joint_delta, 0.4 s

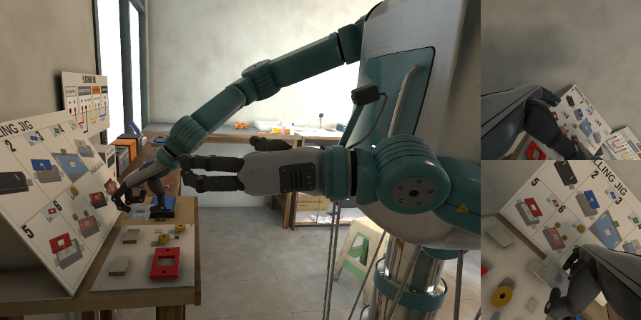R joints 69 24 -102 69 34 -40 71, 579 -140 43, 3 0 -100, 99 13 3, 26, tips 17 19 106, 16 76 107, 6 43 68. L joints -28 0 -11 136 15 -26 79, 382 103 257, 60 -80 -1, -78 -59 21, 96, tips 15 12 123, 21 -106 124, 4 -106 125. Torso joints 437. Camera 375 491 347, -4 -97 -25, -100 3 6

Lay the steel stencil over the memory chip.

R509634484569517562457485t500503499i501496499m500500501 L500499500501499499500500
